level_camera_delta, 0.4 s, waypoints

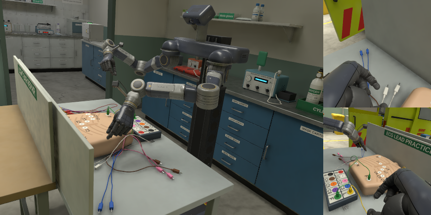R -264 333 1524, 44 85 -30, -25 -21 -95, 11, tips 15 28 124, 15 65 125, 7 44 74, -10 40 66, -21 39 59. L -173 459 938, -55 83 -8, -22 -5 97, 17, tips 15 -25 124, 15 -69 126, 6 -44 74, -10 -40 66, -21 -40 59. Base. Camera 590, 3 33 94, 100 -10 0

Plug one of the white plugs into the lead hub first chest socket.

R500500500500500500501t500500500i500500500m500500500r500500500l500500500 L496572465496472522501t500500500i500500500m500500500r500500500l500500500 B500500500
